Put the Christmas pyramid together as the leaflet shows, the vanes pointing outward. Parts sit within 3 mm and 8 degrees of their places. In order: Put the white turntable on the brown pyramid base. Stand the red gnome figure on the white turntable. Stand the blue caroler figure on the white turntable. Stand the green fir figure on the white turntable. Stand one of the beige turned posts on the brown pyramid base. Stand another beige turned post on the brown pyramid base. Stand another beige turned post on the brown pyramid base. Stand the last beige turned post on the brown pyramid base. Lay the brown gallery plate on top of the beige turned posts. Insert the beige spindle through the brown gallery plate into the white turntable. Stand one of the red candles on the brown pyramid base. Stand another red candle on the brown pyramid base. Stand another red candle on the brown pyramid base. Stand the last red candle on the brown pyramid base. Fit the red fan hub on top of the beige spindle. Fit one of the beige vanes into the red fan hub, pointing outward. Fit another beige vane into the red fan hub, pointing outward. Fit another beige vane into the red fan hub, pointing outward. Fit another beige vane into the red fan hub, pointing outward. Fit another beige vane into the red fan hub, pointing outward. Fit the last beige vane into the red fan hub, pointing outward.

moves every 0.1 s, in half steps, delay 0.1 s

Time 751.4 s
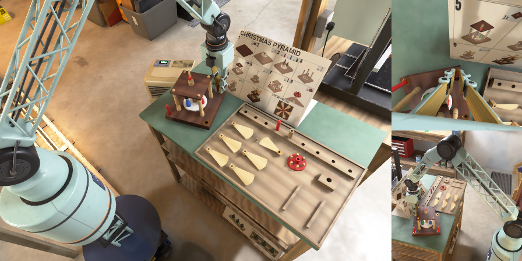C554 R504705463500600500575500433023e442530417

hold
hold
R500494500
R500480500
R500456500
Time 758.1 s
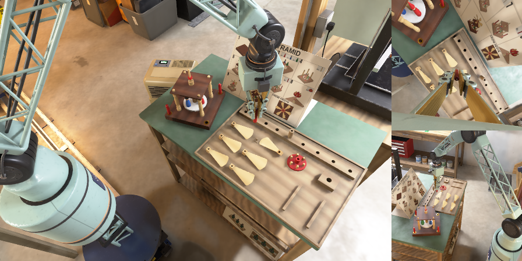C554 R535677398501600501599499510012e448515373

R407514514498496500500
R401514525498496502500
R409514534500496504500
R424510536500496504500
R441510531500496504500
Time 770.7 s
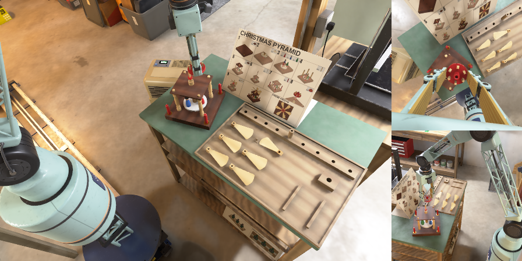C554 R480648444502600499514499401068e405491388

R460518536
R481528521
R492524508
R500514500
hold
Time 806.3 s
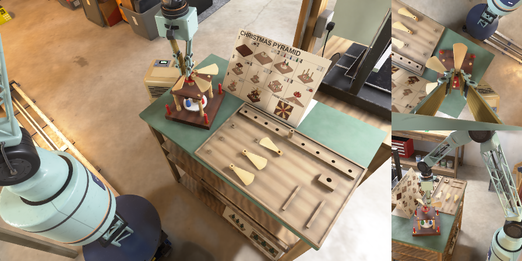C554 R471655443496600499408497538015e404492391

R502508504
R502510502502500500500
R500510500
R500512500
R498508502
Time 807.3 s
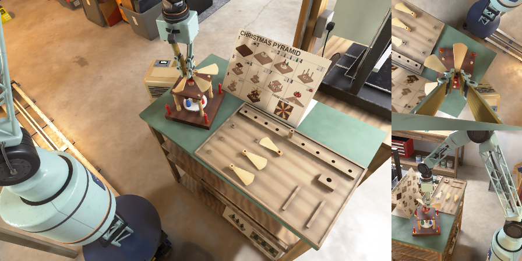C554 R471659444497600501408497538015e405493392

R500500500500500500505
hold
hold
hold
hold
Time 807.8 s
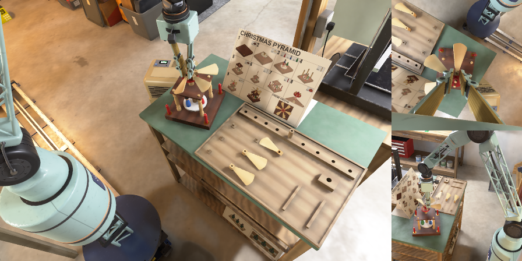C554 R471659444497600501408497538020e406493392

R500498500
R500490500
R498484498500500498500
R494484494500500496500
R494488492498500494500
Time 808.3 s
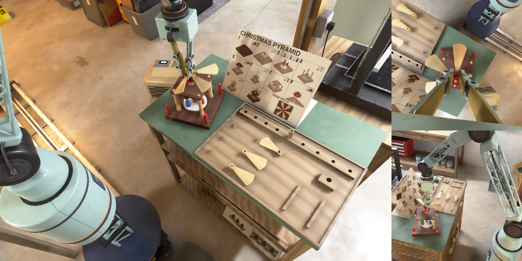C554 R471657444498600501408498538020e404492391

hold
hold
hold
R500500500500500500488
hold
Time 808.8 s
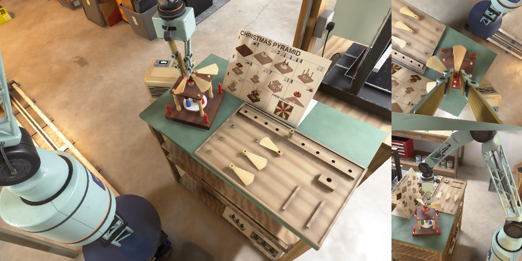C554 R470655443500600500408500538020e402491390

hold
hold
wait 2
R500504500
R500510500
R500516500
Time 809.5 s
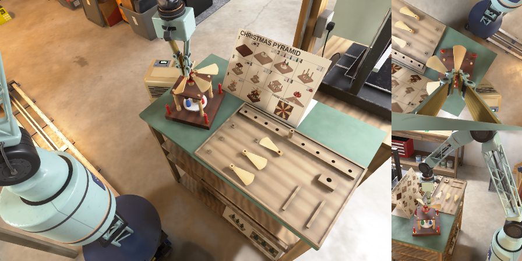C554 R470656443500600500408500538007e402491390

R500516500
R500512500
R500508500
R500506500
hold
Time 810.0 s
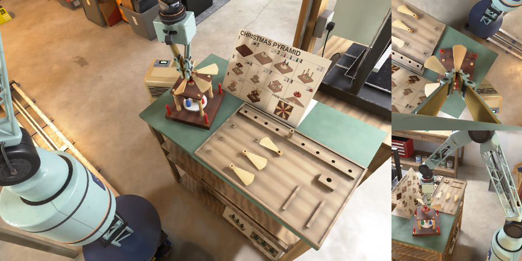C554 R470659443500600500408500538007e404492391

R500502500
hold
hold
R500490500
R502474498500498500500
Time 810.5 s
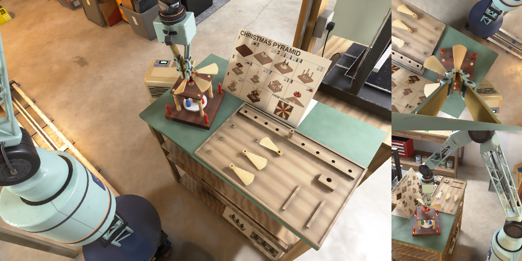C554 R470659443500600500408500538007e404492391

R509458488500492500500
R521456473500486500529
R536474454500478502500
R549494440500470502500
R557516431498464500500
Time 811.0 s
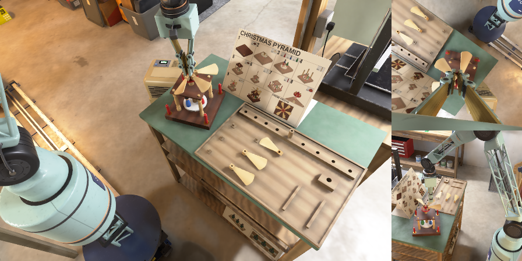C554 R477651434500600501403500523017e403489384

R559526429498462498500
R559532429498464498500
R559534427498464498500
R559534429498464498500
R559534429498462498500
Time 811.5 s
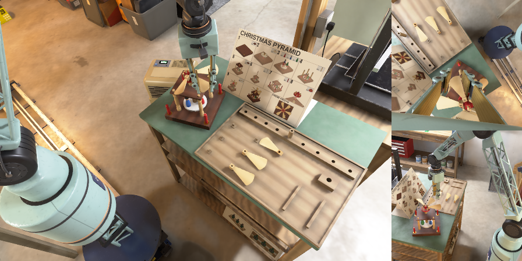C554 R492659416499600501401499489036e415494378

R559536429498462496500
R557538429498464496500
R557542427498464496500
R559548427498464496500
R557554429498464498500
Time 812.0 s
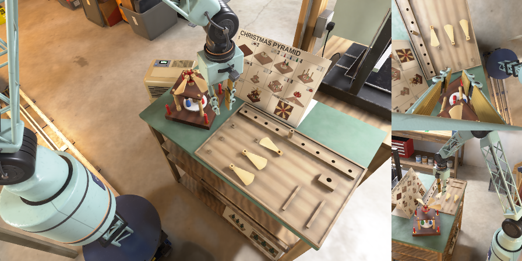C554 R508669397499600501410500456036e430501371

R555560431498464498500
R555570435498466496500
R549576442498470496500
R538584452498474496500
R530588463498480496500
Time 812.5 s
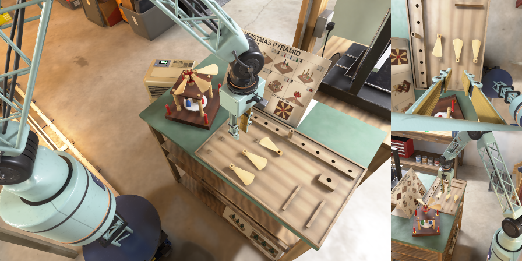C554 R521688381498600501427499431036e448513364

R519580477498488494500
R512566489498494494500
R502546496498498496500
R500528500
R500514502
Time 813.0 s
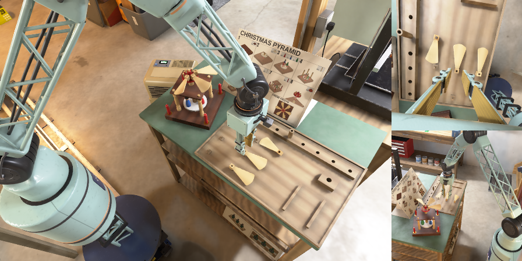C554 R524703377499600500432500427036e457522364

R500504502
hold
hold
R500508500
R500516498
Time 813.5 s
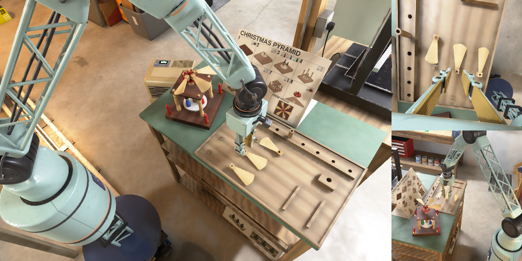C554 R524704377500600500432500427036e457522364

R500522498
R500524500
R500520500
R500516500
hold
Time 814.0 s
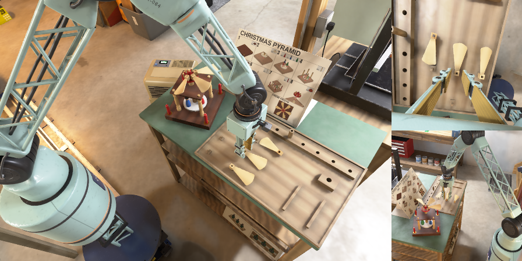C554 R524709377500600500432500427036e461526365

hold
hold
R500500500500500500471
hold
hold
hold
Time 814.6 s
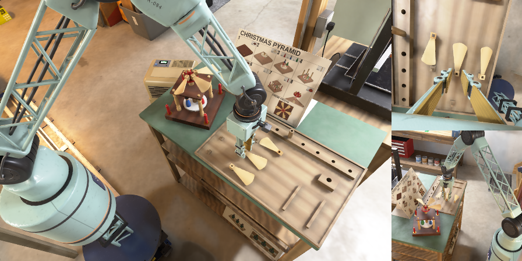C554 R524710377500600500432500427017e461526365

hold
hold
R500498500
R500486500
R500468500
R500438502
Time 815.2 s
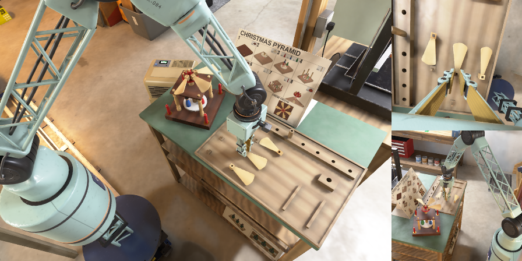C554 R524709377500600500432500427015e460525365

R498414504500498500500
R496396510500494502500
R495392520500488502500
R494396536500480504500
R490402549500472502500
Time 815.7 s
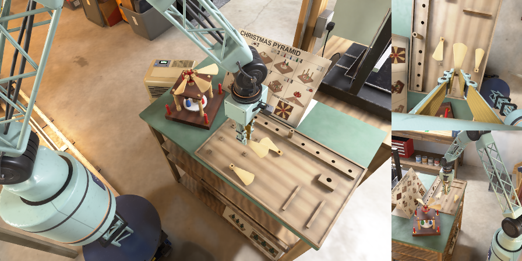C554 R523686379501600501435501424015e447512364

R487420561500466502500
R485434567500462502500
R487452571500460502500
R485464569502462504500
R487476561502466502500
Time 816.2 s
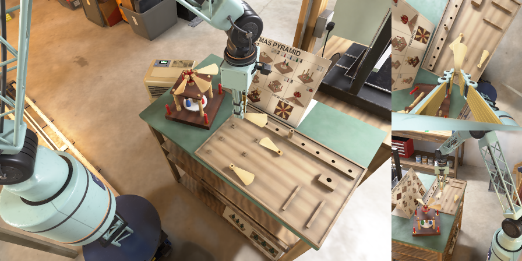C554 R519665396501600500464500407015e433503371

R490482550504472502500
R492490538504478502500
R493494530502482502500
R490494537502478500500
R486490547502472500500
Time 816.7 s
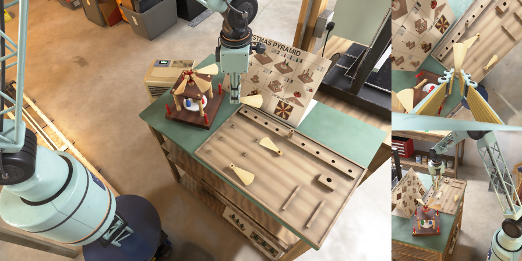C554 R517661407499600501485501401015e431502375

R479486555502466500500
R475486559502464500500
R471486559502462500500
R467486558502462500500
R463486556504462502500
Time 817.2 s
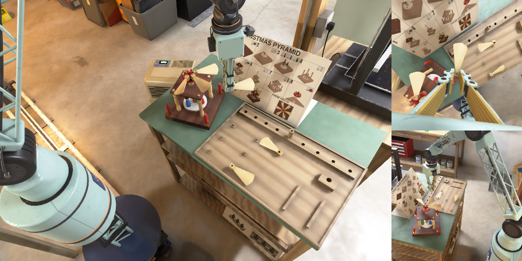C554 R511658421500600501516501401015e427501381

R460486554504462502500
R458484552504460502500
R456484550502460500500
R454486550502462500500
R452488550502462502500
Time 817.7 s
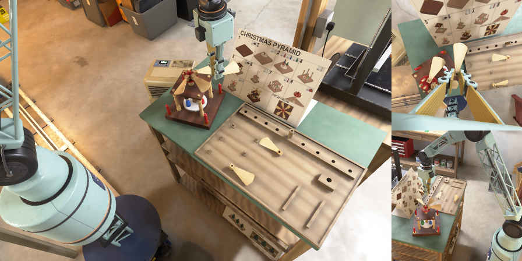C554 R501654435500600502550502413015e419498387

R450486548504462502500
R450484546504460502500
R448484546504462500500
R448486546502462500500
R450490544502464502500
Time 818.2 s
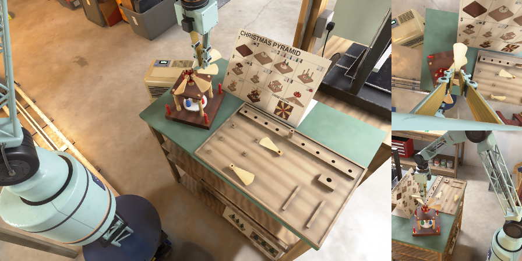C554 R488650448499600504577503437015e410495391

R456496540502466502500
R465512532502474502500
R475524523502482502500
R489530513502490502500
R496524504
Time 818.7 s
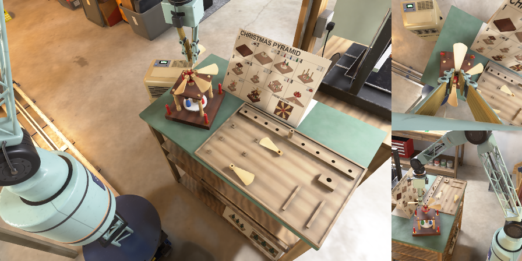C554 R477652458498600504592503461015e407495396

R500514498
hold
hold
hold
hold
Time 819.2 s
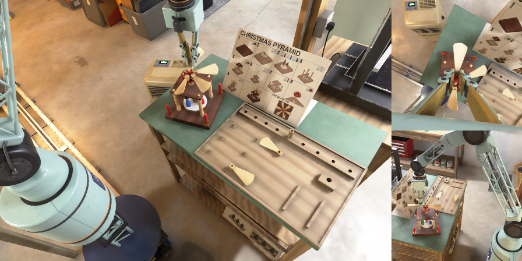C554 R476655458498600505592504461015e407495396

R500500498
R498500494500498498500
R498502492
R496502490
R498504490498500500500
R496504490
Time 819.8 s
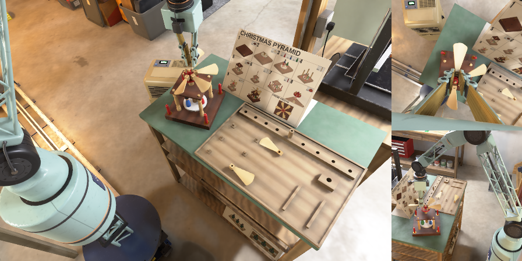C554 R476655456499600505592503462015e407495396

R498506494
R498508496
R500508498
R500510500500498500500
R500508500
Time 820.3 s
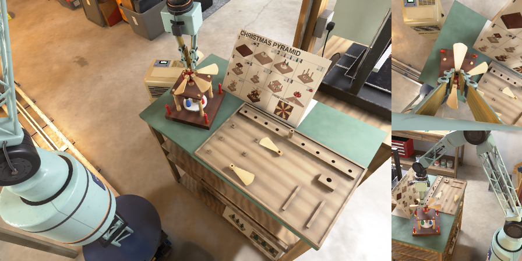C554 R475657455499600504592503462015e407495396

R500508502
R500504500
hold
R500500500
hold
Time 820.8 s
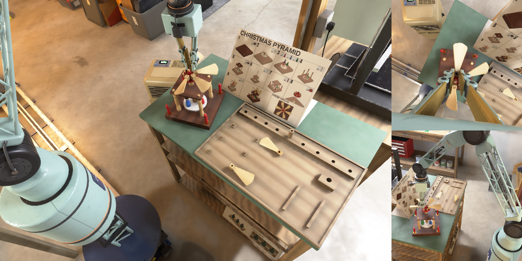C554 R475659455499600504593503463015e408496396

R500500500500500500510
R500500500500500500505
hold
hold
hold
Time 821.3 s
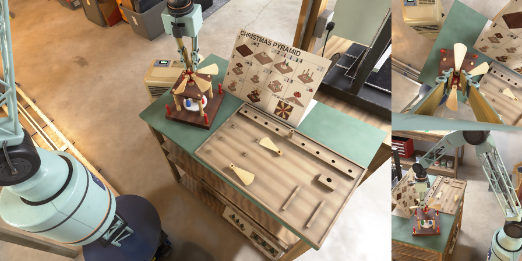C554 R475659455499600504593503463020e408496396

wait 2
R500494500
R500486502
R500484508496500498500
R503488512492500498500
R502494510
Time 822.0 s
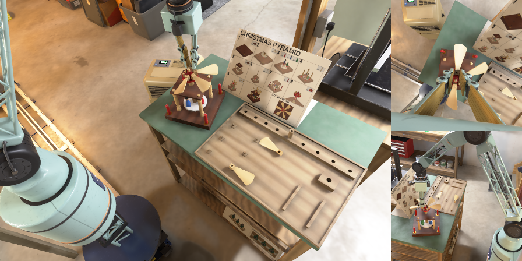C554 R476656456500600502593501463020e407495397

R502498502
hold
R500502500500500498488
hold
hold
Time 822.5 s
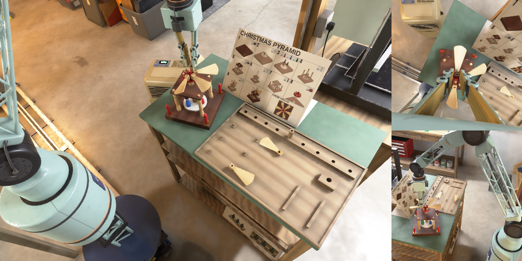C554 R476656457500600500593500463020e407496398

hold
hold
R500506500
R500514500
R500516500
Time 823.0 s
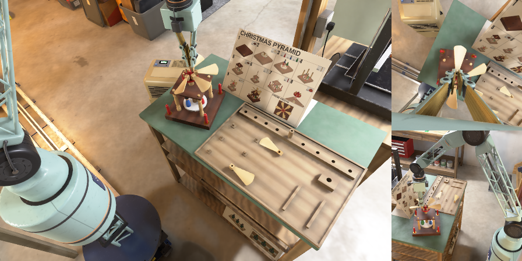C554 R476656457500600500593500463007e406496398

R500514500
R500510500
R500508500
hold
hold
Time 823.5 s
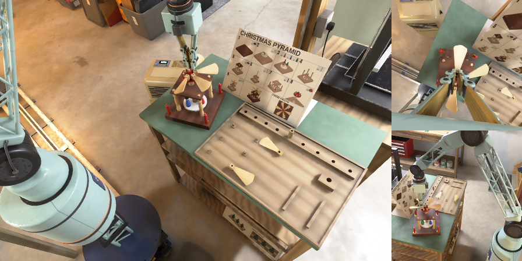C554 R476659457500600500593500463007e408497399

hold
R500488500
R502472496500500500529
R507454478500492500500
R516452453500482500500
R526468423500472502500
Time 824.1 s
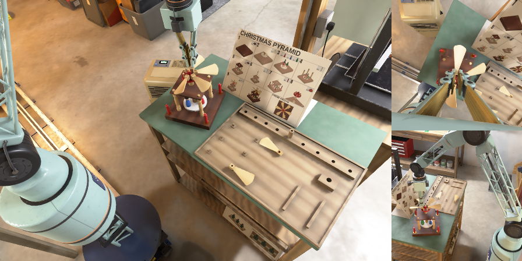C554 R476654455501600500594499465008e406495396

R536492402500466502500
R539512394498462500500
R539520392498462500500
R537524394498462500500
R539526394496462498500
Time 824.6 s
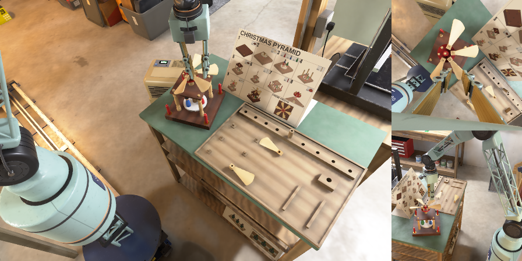C554 R485652431500600501600500495036e408491383

R537526394496462498500
R535526394496462498500
R539530394496462498500
R535532394496464498500
R535540396496464498500
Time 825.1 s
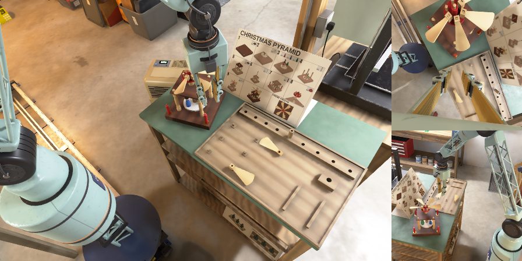C554 R496660400499600502594500534036e418493369

R535546400496464498500
R534556406496466498500
R532562410496468496500
R530574419496472496500
R527584427496474496500
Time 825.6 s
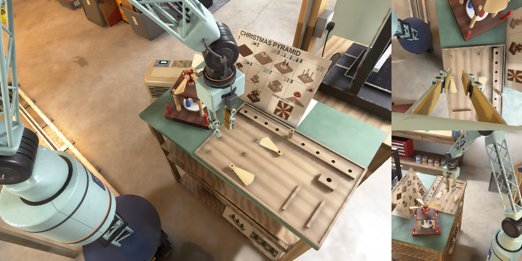C554 R504672377499600501581500559036e429498360

R521596441498478498500
R514600457498484498500
R509592474496492496500
R505576488496496496500
R502552498
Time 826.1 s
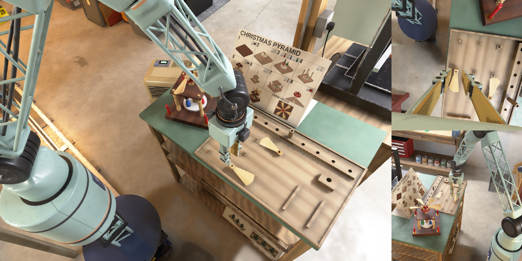C554 R509698362499600501569500573036e450514354

R500532502
R498514502
R500504500
hold
hold
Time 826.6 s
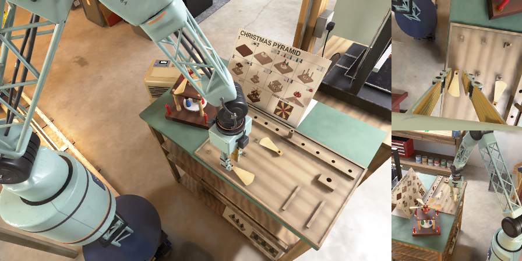C554 R509704362500600500568500573036e452516355

R500506500
R500514500
R500522500
R500526500
R500522500
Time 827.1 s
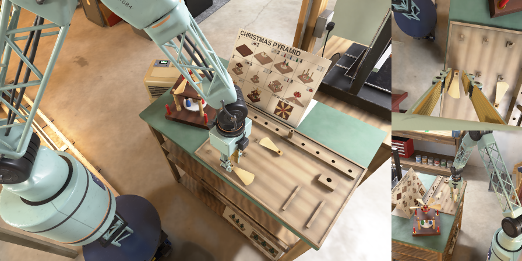C554 R509707362500600500569500573036e454518355

R502514502
R500504500
R500502500
hold
R500500500500500500471
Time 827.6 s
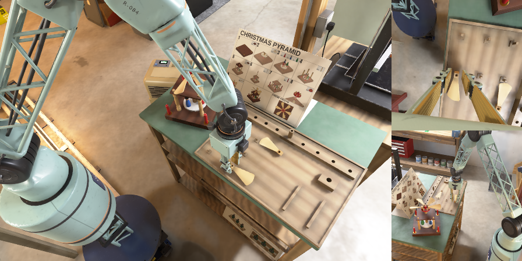C554 R509710362500600500569500573036e456520356

hold
hold
hold
hold
hold
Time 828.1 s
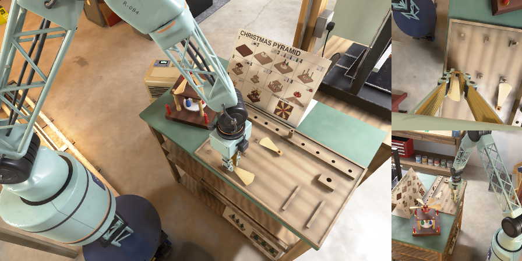C554 R509710362500600500569500573015e456520356

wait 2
R500486500
R500468500
R500436502
R500412504500502500500
R501396512500508502500
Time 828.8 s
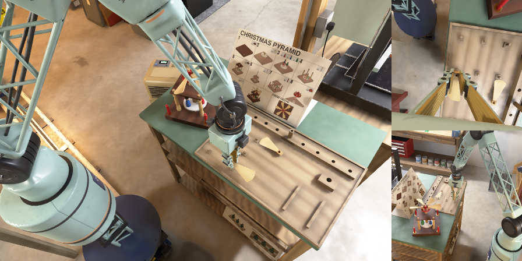C554 R509698362501600500569499572015e448512355

R505394524500514502500
R510404542500524504500
R510420552500532504500
R512446553500532504500
R510468548502530502500
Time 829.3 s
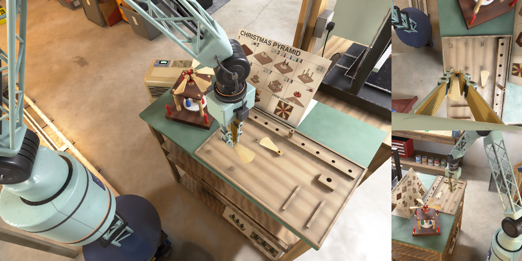C554 R511676371500600500582500558015e435502358

R510486538502524502500
R505492530502518500500
R499492532502520500500
R490486541502528500500
R482482549502534500500
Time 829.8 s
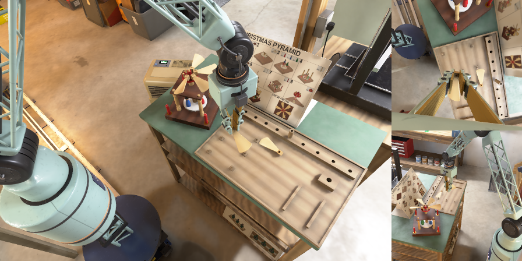C554 R512671381499600500592500538015e433501362

R476480553502536502500
R470478553502538502500
R468478552500540502500
R464478550502540502500
R462480550502538504500
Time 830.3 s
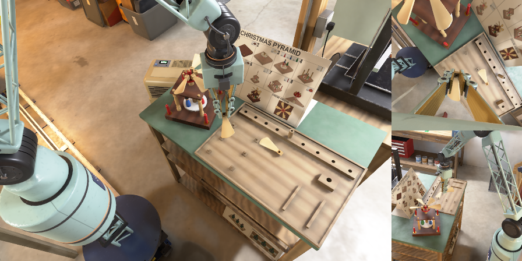C554 R505666395500600500600500504015e426498369

R462480550502538504500
R460478550502538504500
R460478550502538504500
R460478550502538504500
R460478550500540504500
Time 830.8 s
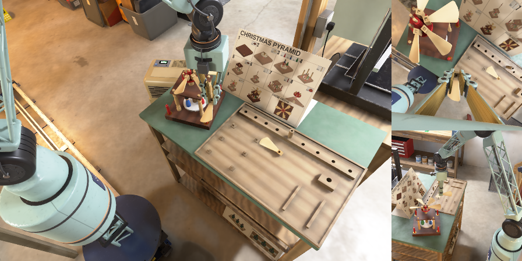C554 R494660408499600501595501468015e418494374

R458478548500538504500
R458478548502538504500
R460478550502538504500
R460478550500538504500
R460480550500538504500
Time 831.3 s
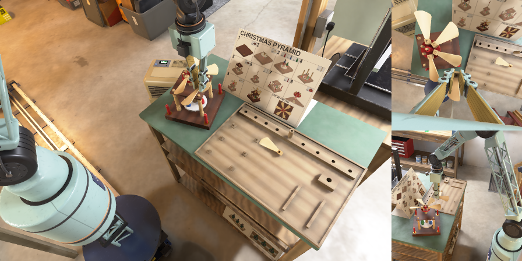C554 R483654422498600501575502434015e407490379

R458478550502540504500
R458478550502540502500
R458478548502538502500
R460480548500538504500
R460480550500538506500
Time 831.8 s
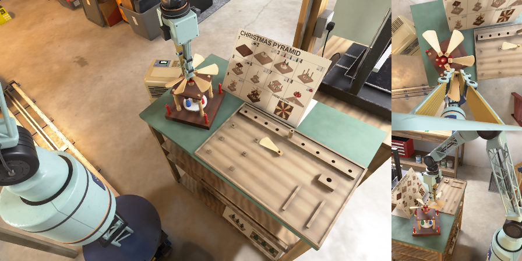C554 R473648434498600502549502413015e400488382

R460484550502538504500
R462494546502536504500
R466508542502532504500
R475530531500524504500
R483544521500518502500
